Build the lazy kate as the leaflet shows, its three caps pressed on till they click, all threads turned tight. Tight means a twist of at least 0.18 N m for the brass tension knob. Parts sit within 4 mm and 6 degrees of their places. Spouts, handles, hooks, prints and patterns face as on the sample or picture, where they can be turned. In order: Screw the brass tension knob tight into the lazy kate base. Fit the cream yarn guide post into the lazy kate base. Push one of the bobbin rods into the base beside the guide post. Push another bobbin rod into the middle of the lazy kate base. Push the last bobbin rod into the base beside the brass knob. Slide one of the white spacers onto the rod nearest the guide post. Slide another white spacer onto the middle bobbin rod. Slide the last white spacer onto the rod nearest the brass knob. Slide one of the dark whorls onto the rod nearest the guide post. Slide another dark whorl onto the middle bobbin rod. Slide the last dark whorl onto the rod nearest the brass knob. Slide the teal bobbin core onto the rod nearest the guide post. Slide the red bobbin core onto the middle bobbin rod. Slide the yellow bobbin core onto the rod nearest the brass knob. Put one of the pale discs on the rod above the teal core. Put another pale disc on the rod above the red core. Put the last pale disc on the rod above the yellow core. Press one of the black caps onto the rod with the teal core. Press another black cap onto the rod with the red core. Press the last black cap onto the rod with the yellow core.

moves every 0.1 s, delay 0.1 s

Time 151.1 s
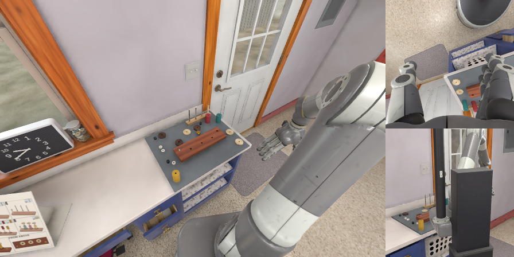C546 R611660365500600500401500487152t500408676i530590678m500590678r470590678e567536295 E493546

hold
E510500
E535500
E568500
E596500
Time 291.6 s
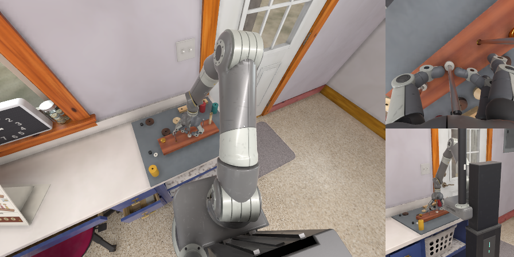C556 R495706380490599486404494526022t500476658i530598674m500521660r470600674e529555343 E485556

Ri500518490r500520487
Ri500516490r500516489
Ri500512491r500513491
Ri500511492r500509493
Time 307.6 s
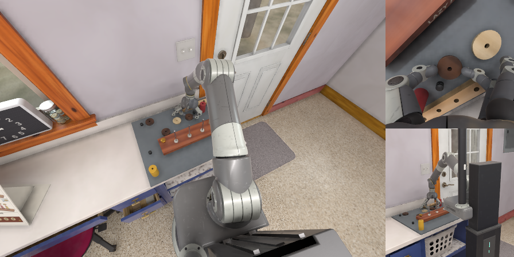C556 R494716424495599489403498526051t500461661i530614666m500536664r470615665e521583360 E485556

R500490500r500499501
R502479499r500498501
R507466493t500502499m500497499r500497501
R512456486t500502499i500497502m500497499r500499501
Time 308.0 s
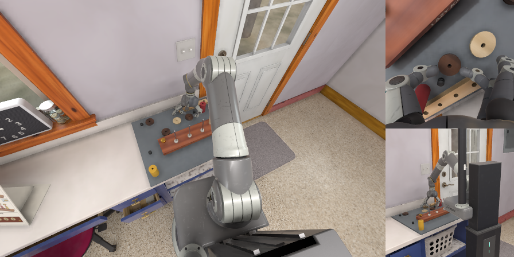C556 R495708422495599489403498525044t500464660i530610668m500532663r470611668e522576357 E485556

R512461486t500502497i500515489m500500497r500514489
R506481492499500500500t500502498
Rt500502499m500495498
Rt500505499
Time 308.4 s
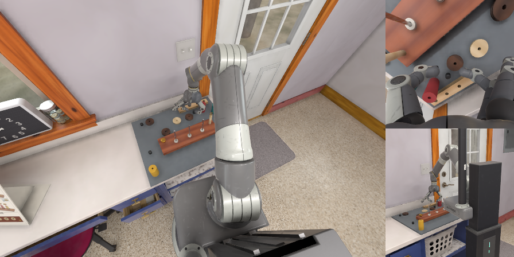C556 R498698419495599489403498525041t500466658i530623658m500531660r470620661e525567352 E485556

Rt500506500
Rm500495500
Rt500504500m500495500
Rt500503500m500495500
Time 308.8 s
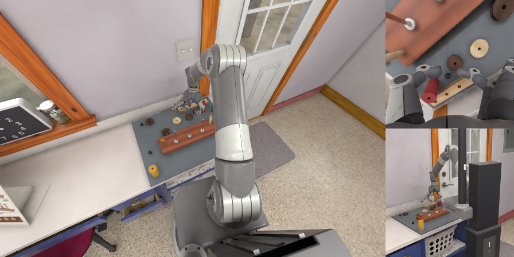C556 R498698419495599489403498525028t500472658i530624657m500523660r470621661e525567353 E485556

Rt500503500m500495500
Rt500504500m500495500
Rt500504500m500495500
Rt500504500m500495500
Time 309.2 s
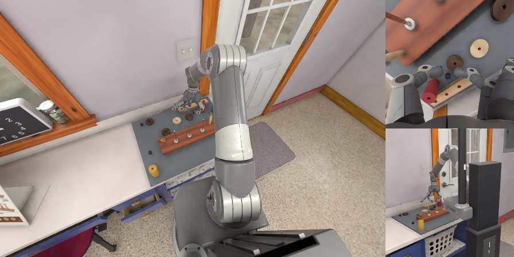C556 R498698419495599489403498525020t500475658i530624657m500518660r470621661e525567353 E485556

Rt500504500m500495500
Rt500505499m500495500
Rt500505499m500495500
Rt500505499m500495500
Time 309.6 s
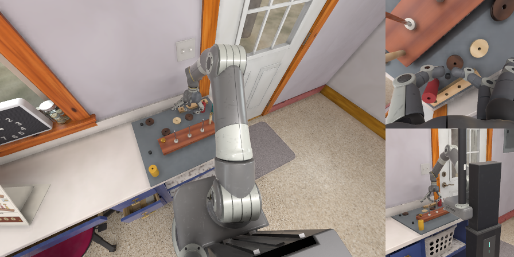C556 R498698419495599489403498525009t500480658i530624657m500512660r470621661e525567353 E485556

Rt500504500m500495500
Rt500504500m500496500
Rt500505500m500497500
R499502501t500497500m500510500r500505496
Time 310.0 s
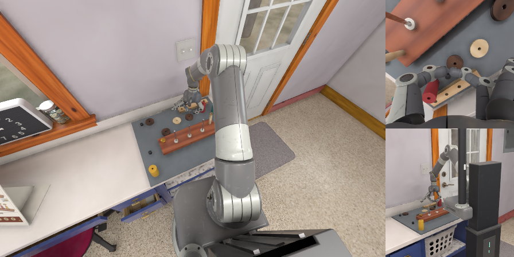C556 R498698419495599489403498525000t500485658i530624657m500507660r470621660e525567353 E485556

R497509503t500487500m500519500
R494517506t500478500m500527500
R491522509t500479505m500523505r500501499
R491522509t500485504
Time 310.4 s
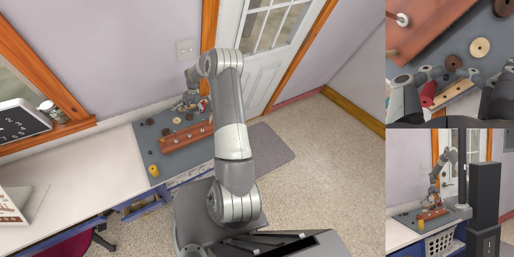C556 R496704421495599488403498525039t500468659i530624657m500531661r470625657e523573356 E485556

R494518507
R497511505m500502501
hold
R499500500t500501500
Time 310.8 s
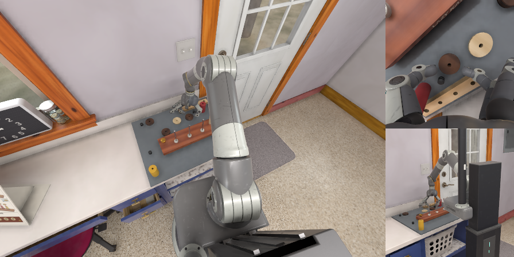C556 R494710424495599488403498525054t500460662i530624657m500537665r470625657e521579358 E485556

Rt500501500
Rt500500501
Rt500499500
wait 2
R501508500
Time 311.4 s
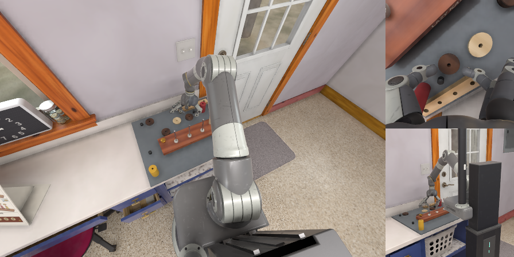C556 R494709424495599489403498525054t500460663i530624657m500537665r470625657e521578358 E485556

R501516501
R500517501
R500513500
R500506499
